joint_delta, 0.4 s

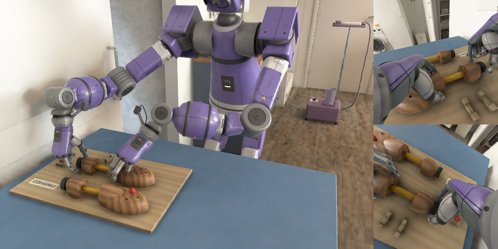R joints 73 34 -27 61 52 -88 1, 571 -310 37, -45 11 -89, 89 12 -43, 28, tips 15 17 124, 15 75 125, 6 45 64, -10 42 57. L joints 69 3 -65 83 11 -65 82, 549 -161 36, 7 -44 -90, -100 -8 -4, 55, tips 14 -10 124, 24 -80 125, 6 -82 126, -10 -43 55. Torso joints 442. Base. Camera 1166 415 559, -80 -43 -41, -47 88 -1

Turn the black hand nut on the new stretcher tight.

R502500500501500498501501t500499500i501501500m500499510r500498508 L498502501504499502502485t508443477i498531491m499527492r500500500 B500500500
